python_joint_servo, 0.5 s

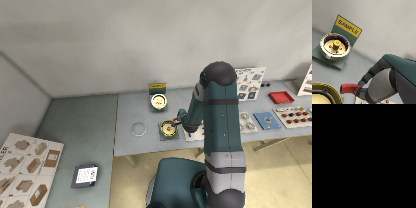R joints -16 50 135 -53 13, 481 141 951, 15 18 -97, 98 9 17, 0, tips 16 36 124, 17 54 125, 6 45 63. Torso joints 817. Base. Head 14 55. Camera 10 190 1758, 56 14 -82, 24 -97 0
arm.servo_j([-0.272, 0.878, 2.353, -0.920, 0.227])
arm.gripper.move(0.000)
arm.move_thumb(0.016, 0.036, 0.124)
arm.move_index(0.017, 0.054, 0.125)
arm.move_middle(0.006, 0.045, 0.063)
torso.move(0.817)
base.move(0.000, 0.000, 0.000)
head.move(0.244, 0.959)

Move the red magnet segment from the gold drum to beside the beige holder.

arm.servo_j([-0.117, 0.922, 2.368, -0.961, 0.435])
arm.move_thumb(0.018, 0.045, 0.121)
arm.move_index(0.018, 0.047, 0.123)
